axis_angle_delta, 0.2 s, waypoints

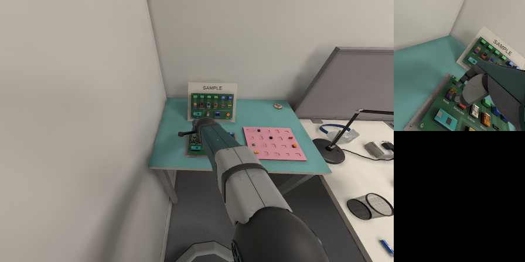R -15 689 51, -15 5 -99, 12 99 3, 11, tips 15 28 125, 15 65 125, 6 43 71. Base. Head 83 49. Camera -51 250 605, 7 65 -76, 99 -11 0

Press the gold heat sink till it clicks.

position: -0.1 -0.3 0.9; rotation: -0.45 -0.15 -0.88 0.3; gripper: 1.0; thumb: 0.0 0.0 0.0; index: 0.0 -0.1 0.0; middle: 0.0 0.0 0.2
base: -0.1 0.0 0.0
head: 0.1 0.0
